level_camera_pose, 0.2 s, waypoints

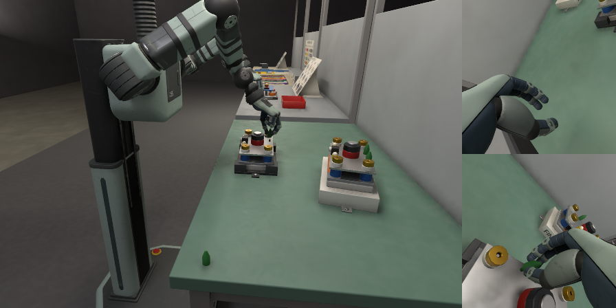R 136 296 959, 1 100 1, 92 -1 -40, 6, tips 13 30 104, 20 48 105, 5 50 105, -8 36 47. L 102 231 1324, 1 100 0, -90 1 44, 24, tips 13 -21 104, 20 -57 106, 5 -58 105, -8 -34 55. Base. Camera 1248, 0 37 93, 100 -1 0
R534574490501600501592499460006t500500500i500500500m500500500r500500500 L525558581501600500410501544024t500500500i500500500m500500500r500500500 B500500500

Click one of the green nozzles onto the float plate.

R534576490501600501592499460000t502517493i498493497m500491496
